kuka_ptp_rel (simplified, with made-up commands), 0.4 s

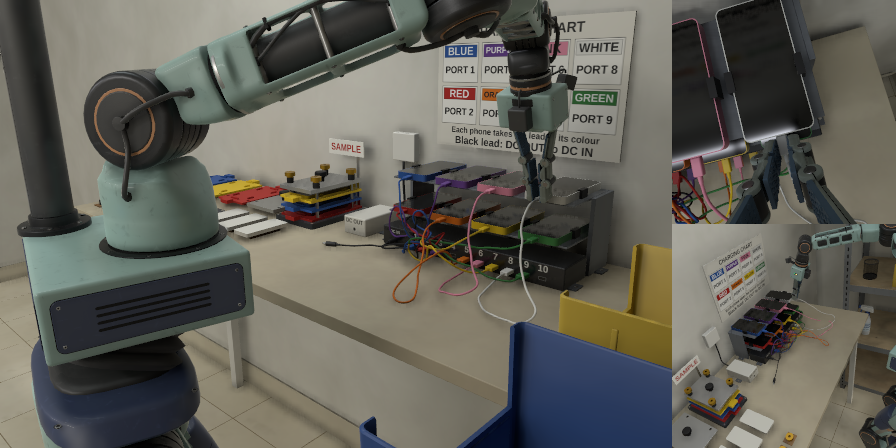R joints 43 69 79 83 -74 68 24, 675 -5 177, 27 7 -96, 25 -97 0, 11. Torso joints 397. Base. Camera -118 -689 417, 47 84 -28, 87 -50 -3

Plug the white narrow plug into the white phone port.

PTP_REL {A1 0.41, A2 -0.26, A3 0.07, A4 0.72, A5 -0.06, A6 -0.27, A7 0.39}
GRIP(20.9)
